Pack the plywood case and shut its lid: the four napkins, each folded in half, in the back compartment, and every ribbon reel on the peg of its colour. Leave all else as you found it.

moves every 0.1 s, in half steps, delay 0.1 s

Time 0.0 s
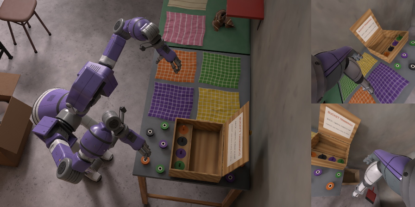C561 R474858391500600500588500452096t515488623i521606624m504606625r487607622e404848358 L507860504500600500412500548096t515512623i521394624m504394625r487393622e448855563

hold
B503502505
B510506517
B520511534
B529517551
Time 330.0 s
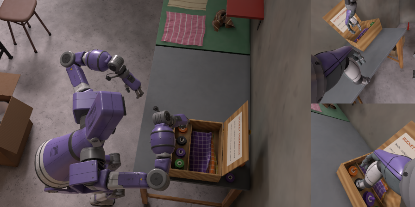C561 R523908441500600500591500542049t515515624i524579625m506579625r490540566e498873357 L460909491500600500413501549049t515486624i524421626m506421625r490460566e373881528

B499462535
B499462535
B499464533
B499466531
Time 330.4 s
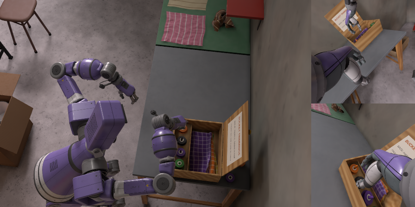C561 R521908439500600500586500551049t515515624i524579625m506579625r490540566e505873352 L453909481500600500408501540049t515486624i524421626m506421625r490460566e363881509

B500468529
B500469528
B499472525
B499475523
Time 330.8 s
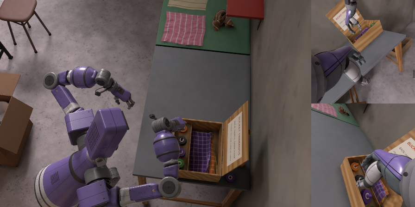C561 R519908436500600500581500558049t515515624i524579625m506579625r490540566e511873348 L448909473500600500405501532049t515486624i524421626m506421625r490460566e356881492

B499479519
B499484515
B499487512
B500491508
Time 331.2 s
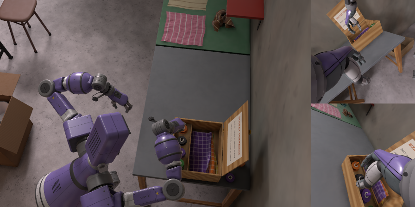C561 R518908435500600500578500563049t515515624i524579625m506579625r490540566e515873346 L445909468500600500404500527049t515486624i524421626m506421625r490460566e352881480

B500495505
hold
B502499503
B504497505
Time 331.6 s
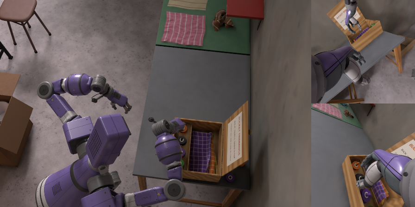C561 R518908435500600500577500564049t515515624i524579625m506579625r490540566e516873346 L445909467500600500403500526049t515486624i524421626m506421625r490460566e351881477

B506496508
B507495510
B508495510
B507495509
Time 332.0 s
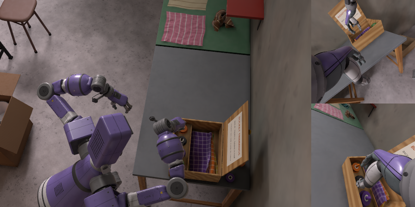C561 R519908437500600500576500565049t515515624i524579625m506579625r490540566e519873348 L445909467500600500403500523049t515486624i524421626m506421625r490460566e351881476

B505496507
B503498504
hold
hold
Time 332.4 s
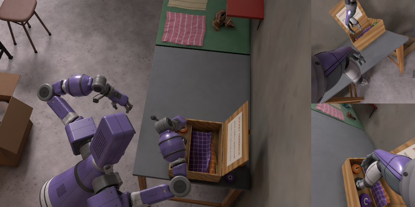C561 R521908438500600500574500567049t515515624i524579625m506579625r490540566e522873350 L446909467500600500402500522049t515486624i524421626m506421625r490460566e352881474

hold
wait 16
B500499502
B499494510
B498488521
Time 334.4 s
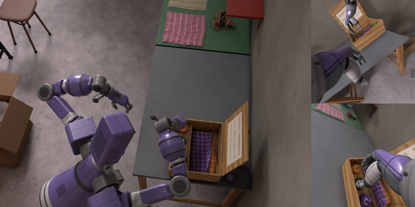C561 R520908439500600500574500567049t515515624i524579625m506579625r490540566e522873350 L446909467500600500402500522049t515486624i524421626m506421625r490460566e352881474

B497482532
B497476542
B496471551
B496467557
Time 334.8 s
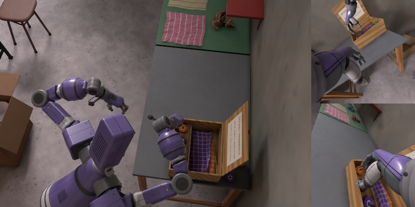C561 R516908442500600500568500573049t515515624i524579625m506579625r490540566e525873353 L439909464501600500401501513049t515486624i524421626m506421625r490460566e345881462

B495465560
B496464563
B496464565
B496464563
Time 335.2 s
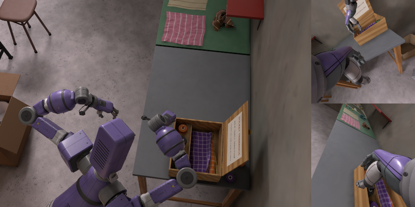C561 R506908446500600500555500584049t515515624i524579625m506579625r490540566e531873360 L426909454501600500400501496049t515486624i524421626m506421625r490460566e334881436

B496467557
B496470552
B496475545
B497480536
